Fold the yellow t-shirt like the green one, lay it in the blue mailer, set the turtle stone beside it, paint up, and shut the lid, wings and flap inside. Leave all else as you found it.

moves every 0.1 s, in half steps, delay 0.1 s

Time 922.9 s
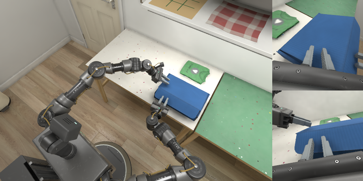C559 R549733369547517587588500453023e567710259 L557731399579557478474500404022e440686392

R507512509
R507510509
R507510509
R507508509
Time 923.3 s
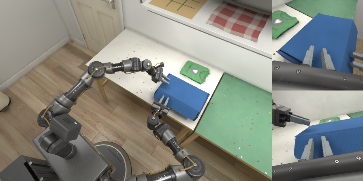C559 R550735371547517587588500453023e566711260 L557730399579557478474500404022e440686392

R507508509
R505506509
hold
hold
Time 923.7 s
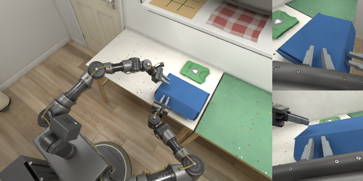C559 R551736373547517587588500453023e566711261 L557731399579557478474500404022e440686392

hold
R505492498
R511484494
R515478491500502500500
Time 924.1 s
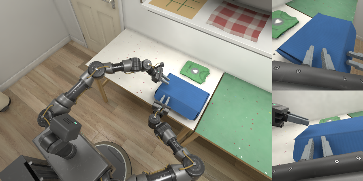C559 R552735372547517587588500453023e567711260 L557731399579557478474500404022e440686392

R511478489e505482489
R506484492
R500490494
R492496492500502500500
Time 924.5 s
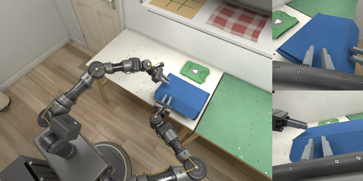C559 R554732371547517586588500452023e567708258 L557731399579557478474500404022e440686392

R483498489503502499500
R471500486
R465500485503500499500
R460500488503502499500e497490523
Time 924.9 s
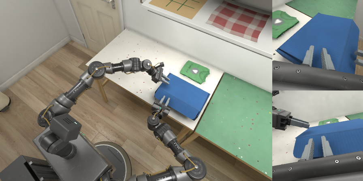C559 R548732368548515586587500451023e567709258 L557731399579557478474500404022e440686392

R460504488503502499500e491464537
R465504490e480430552
R471504492e462390575
R469508496e443362595
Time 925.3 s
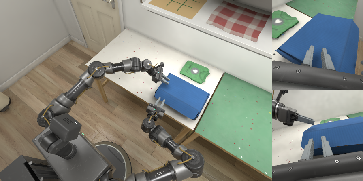C559 R541733366549515586587500451023e563696269 L557731399579557478474500404022e440686392

R474508496500504500500e424364590
R479510493e436404560
R483510493500504500500e467456527
R484514491500502500500e488492512
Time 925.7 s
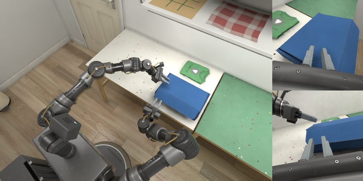C559 R536735365550514585586500449023e551675283 L557730400579557478474500404022e440686392

R487512495e494502508
R488510497e500506506
Re501504503
hold
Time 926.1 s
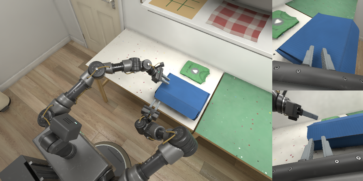C559 R534736364551514585586500449023e550674284 L557731399579557478474500404022e440686392

hold
hold
L497500501
R495500502 L495498502 B500500499
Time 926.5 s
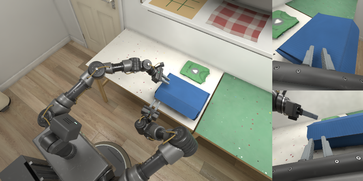C559 R535736364551514585586500449023e550675284 L557731399579557478474500404022e440686392

L495498502 B501500497
R495500502 L495500502 B501500494
R494498504500498500500 L494502504500498500500 B501500491
R491498505 L489500506 B502500490
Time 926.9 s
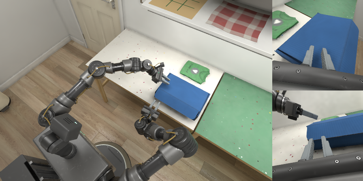C559 R535736363552514584585500448023e551676283 L558731398579557477473500404022e441686393

R488498508500496500500 L483498510500498500500 B502500488
R484502513500496500500 L478500517500496500500 B503500487
R480500516500496500500 L474500520500494500500 B503500485
R477500519500494500500 L471498523500494500500 B503500483
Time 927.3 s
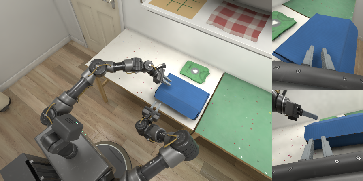C559 R537736362553514584584500447023e552678280 L560731396579557477472500404022e442685397

R477500519500494500500 L468500524502494501500 B503500481
R472498521501494498500 L466498525502494501500 B504500481
R470500525500492500500 L462500530500494500500 B504500480
R466498529500492500500 L457500536498494499500 B504500478
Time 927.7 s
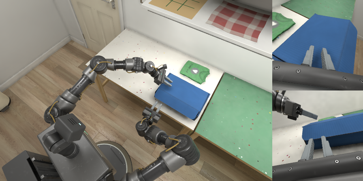C559 R538736360553514583584500446023e553680276 L561730395578557476471500404022e443683402

R466500529500492500500 L457500536499492502500 B504500478
R466500529500490500500 L457498536500492500500e456486527 B504500477
R463498532500490500500 L454498537500492500500 B504500476
R463498532500490500500 L451500540500490500500 B504500476
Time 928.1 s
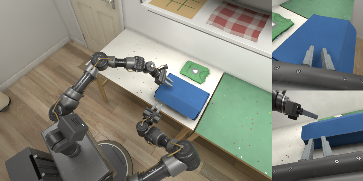C559 R538736359554514583584500445023e555687270 L562730394578557475469500405022e444681407

R462500534500490500500 L450500542500490500500 B505500476
R461498536500490500500 L450500542500490500500 B505500476
R461500536500490500500 L450500542499492502500 B504500476
R462500534502490501500 L450500542499490502500e448490526 B504500476
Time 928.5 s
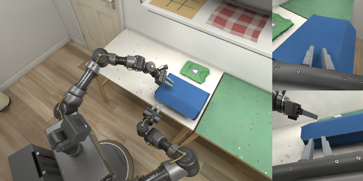C559 R539737359555515582583500445023e556695264 L563731393578557475469500405022e445680413

R459496535502490501500 L450500542500490500500e449490524 B505500477
R461496536500490500500 L449500544500490500500 B504500478
R467502534500490500500 L452502543500492500500 B504500479
R467500532501490498500 L455498540500492500500 B504500480
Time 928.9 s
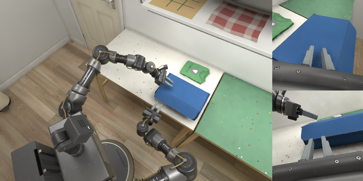C559 R538737359554514583584500445023e556701260 L562731394578557475470500405022e446679418

R465498533501490498500 L456498538500492500500 B504500480
R465498531500492500500 L459500537500492500500 B503500482
R471500527500492500500e495524517 L462500534500492500500 B503500484
R472500525500492500500e493518517 L463500532500492500500 B503500486
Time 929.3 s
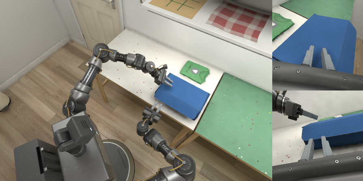C559 R538736360554514583584500445023e555704259 L562731395578557475470500405022e445680422

R474498526500492500500e494510515 L465500531500494500500 B502500487
R476500522500494500500 L469500528499494502500 B502500489
R479498519500494500500 L473500523e473494508 B502500490
R482500516 L477500519500496500500 B501500493
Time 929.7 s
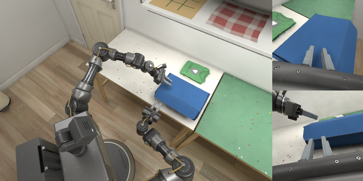C559 R537736362553514584585500447023e554706258 L560731396578557476471500404022e445679425

R488500512500496500500 L482500518500496500500 B501500495
R488500512500496500500 L483498515500496500500 B501500497
R492500510 L488500512
R493500506500498500500 L492500508502498501500
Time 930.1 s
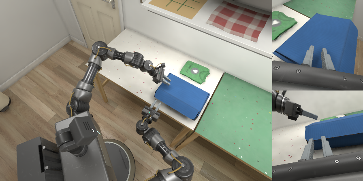C559 R536737363552514584585500447023e553708258 L558731398579557477472500404022e443680426

R494498504500498500500 L495500507
R496498505 L496498505500498500500
hold
L500500500
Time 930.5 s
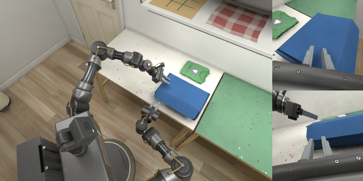C559 R535736364551514585586500448023e553709258 L558731399579557478473500404022e442680426

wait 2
L500500500500500500505
R500500500 L505500504497500501500
L509500510495500502511
R501502503 L512500514493500501500
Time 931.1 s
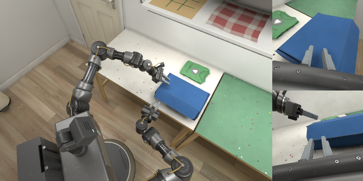C559 R535736364551514585586500448023e553709258 L558731400579557477473499404033e442680426

L512500514493500501508
R501502503503500499500 L514500514492500503500
R501502503 L515500515492500503509
L515500515490500502500
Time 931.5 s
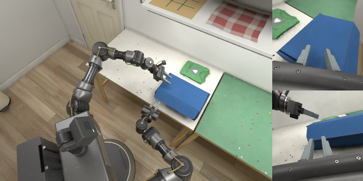C559 R535737365551513585586500448023e552706260 L561731403578558474473493404048e445681426

R502502501500502500500 L516502518490500504510
R501502503 L516502518488500504500
R501502503503500499500 L516502518488500504510
R501502503 L516504518488500504500
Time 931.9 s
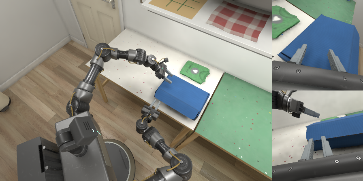C559 R535737365552512585585500448023e552705262 L565731407576557469474483405071e448684425

R501502503 L518502518488500504510
R501504503500502500500 L518504518488500504500
R503502503501502498500 L519504517488500504505
R502502505 L517504516487500505500
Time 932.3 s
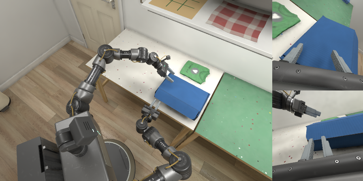C559 R536738366553511584585500447023e551703263 L568732411574556464474474407086e453686424

R500502504503500499500 L516504518485500505506
R501504503 L519504517484500506500
R501502503 L519508517484500506505
R501502503 L520508515485500505500
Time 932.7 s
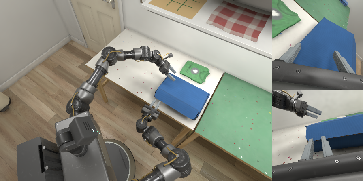C559 R536738367553510584585500447023e550701265 L572733414572555458475464410097e459689421

R501502503503502499500 L517510516485500505505
R501502503 L514510512485500505500
R501502503 L512512512485500505504
R501504503501500498500 L510514508485500505500
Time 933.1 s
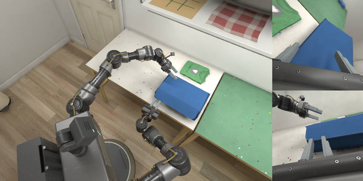C559 R536739367553509584584500446023e548699267 L575735417570553452476454415106e466694418

L507514503488500504500
R501502503 L502518501490500502500
R501502503 L498522499493500501500
R501502503502502501500 L498526495
